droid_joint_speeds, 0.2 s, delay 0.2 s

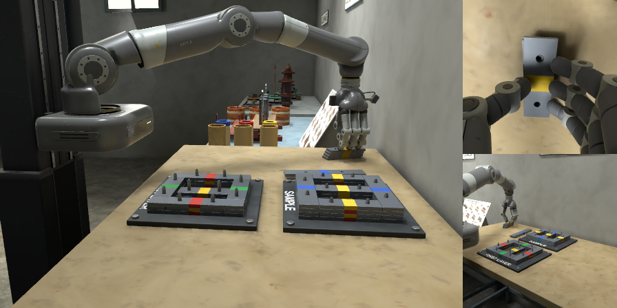R joints -29 69 -4 38 -22 88 72, 734 358 53, 0 0 -100, 32 -95 0, 21, tips 0 -23 176, 30 21 178, 0 21 178, -30 21 178. Torso joints 772. Base. Camera 531 -979 334, -12 96 -24, 99 13 -1

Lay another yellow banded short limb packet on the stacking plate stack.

[0.00, 0.00, 0.00, -0.01, 0.00, 0.00, -0.01, 1.00, 0.000, 0.000, -0.002, 0.000, -0.002, 0.001, 0.000, -0.014, 0.001, 0.000, -0.016, -0.003, 0.000, 0.000, 0.000, 0.00]
